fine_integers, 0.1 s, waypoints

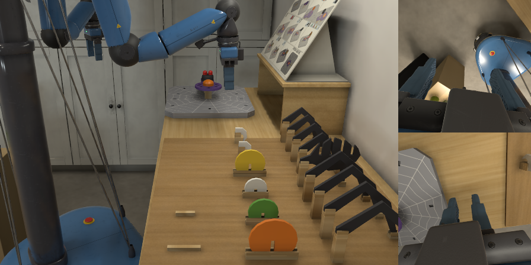R 449 -341 144, 5 -2 -100, -53 -85 -1, 25. L 270 420 126, 0 1 -100, 0 -100 -1, 94. Base. Camera -279 -1286 470, 50 77 -38, 84 -54 1
44881,-34062,14408,30082,-8702,814,2490,27021,42006,12616,-31361,20,-47,9400,0,0,0

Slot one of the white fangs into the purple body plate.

42594,-39712,12682,29936,-8709,1308,2490,27061,41993,12556,-31394,12,-5,9400,-7,-13,-2
